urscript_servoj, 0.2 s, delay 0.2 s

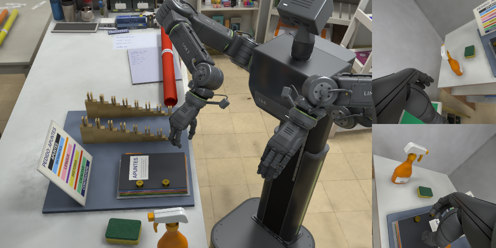R joints 130 30 -114 116 82 -69 87, 490 -58 204, 0 0 -100, 100 0 0, 33, tips 13 17 104, 20 62 105, 5 62 105, -8 34 55, -18 33 50. L joints -10 130 38 121 105 -64 55, 443 222 306, 0 0 -100, -100 0 0, 81, tips 13 10 103, 18 -89 104, 3 -90 105, -11 -90 102, -24 -88 86. Torso joints 803. Base. Camera 1038 564 990, -50 -56 -66, -75 66 1
servoj([2.2686, 0.5217, -1.9880, 2.0273, 1.4344, -1.2013, 1.5258]) # right
rq_move(151) # right
set_thumb([0.013, 0.017, 0.104]) # right
set_index([0.020, 0.062, 0.105]) # right
set_middle([0.005, 0.062, 0.105]) # right
set_ring([-0.008, 0.034, 0.055]) # right
set_little([-0.018, 0.033, 0.050]) # right
servoj([-0.1817, 2.2641, 0.6664, 2.1107, 1.8396, -1.1122, 0.9608]) # left
rq_move(0) # left
set_thumb([0.013, 0.010, 0.103]) # left
set_index([0.018, -0.089, 0.104]) # left
set_middle([0.003, -0.090, 0.105]) # left
set_ring([-0.011, -0.090, 0.102]) # left
set_little([-0.024, -0.088, 0.086]) # left
set_torso([0.803])
set_base([0.000, 0.000, 0.0000])

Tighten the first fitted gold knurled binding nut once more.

halt
